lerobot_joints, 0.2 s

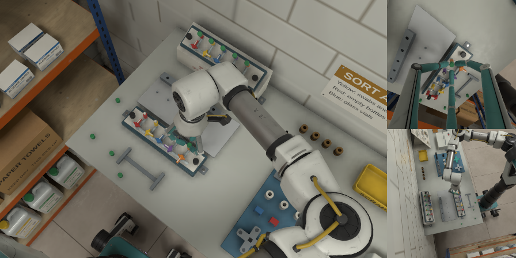R joints 89 35 -101 99 -91 77 64, 472 -60 84, -2 3 -100, -100 -1 2, 19, tips 0 -15 200, 14 9 199, -14 9 200. Torso joints 489. Base. Camera 191 -249 1006, 32 20 -92, 54 -84 0
{"j1.pos": 89.1, "j2.pos": 34.7, "j3.pos": -101.1, "j4.pos": 98.8, "j5.pos": -91.0, "j6.pos": 77.4, "j7.pos": 63.7, "grip.pos": 11, "thumb_x.pos": 0.0, "thumb_y.pos": -15.0, "thumb_z.pos": 199.7, "index_x.pos": 14.5, "index_y.pos": 8.5, "index_z.pos": 199.3, "middle_x.pos": -13.8, "middle_y.pos": 8.6, "middle_z.pos": 199.5, "t1.pos": 488.7, "forward.pos": 0.0, "left.pos": 0.0, "turn_left.pos": 0.0}

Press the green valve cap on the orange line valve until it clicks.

{"j1.pos": 90.1, "j2.pos": 33.8, "j3.pos": -101.5, "j4.pos": 99.7, "j5.pos": -92.1, "j6.pos": 78.6, "j7.pos": 65.6, "grip.pos": 6, "thumb_x.pos": 0.0, "thumb_y.pos": -9.0, "thumb_z.pos": 199.7, "index_x.pos": 10.5, "index_y.pos": 6.5, "index_z.pos": 199.3, "middle_x.pos": -9.8, "middle_y.pos": 5.6, "middle_z.pos": 199.5, "t1.pos": 488.6, "forward.pos": 0.0, "left.pos": -0.1, "turn_left.pos": 0.0}
